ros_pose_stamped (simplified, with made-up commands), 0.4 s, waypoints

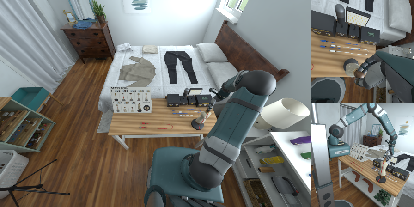R 521 -203 302, -53 29 -80, 70 -38 -60, 21, tips 14 28 124, 21 63 125, 4 65 125. Base. Head 7 55. Camera 12 182 1019, 58 7 -81, 12 -99 0
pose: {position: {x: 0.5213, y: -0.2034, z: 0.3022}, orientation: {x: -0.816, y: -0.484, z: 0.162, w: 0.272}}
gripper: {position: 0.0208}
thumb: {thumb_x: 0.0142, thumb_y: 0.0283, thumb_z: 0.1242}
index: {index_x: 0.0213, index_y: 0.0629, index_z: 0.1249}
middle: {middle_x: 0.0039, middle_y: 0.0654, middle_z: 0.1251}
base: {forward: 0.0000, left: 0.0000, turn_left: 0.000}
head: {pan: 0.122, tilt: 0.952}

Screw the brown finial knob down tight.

pose: {position: {x: 0.5177, y: -0.2065, z: 0.3008}, orientation: {x: -0.947, y: -0.064, z: 0.020, w: 0.315}}
gripper: {position: 0.0060}
thumb: {thumb_x: 0.0159, thumb_y: 0.0338, thumb_z: 0.1231}
index: {index_x: 0.0213, index_y: 0.0614, index_z: 0.1244}
middle: {middle_x: 0.0039, middle_y: 0.0640, middle_z: 0.1247}
base: {forward: -0.0001, left: 0.0000, turn_left: 0.000}
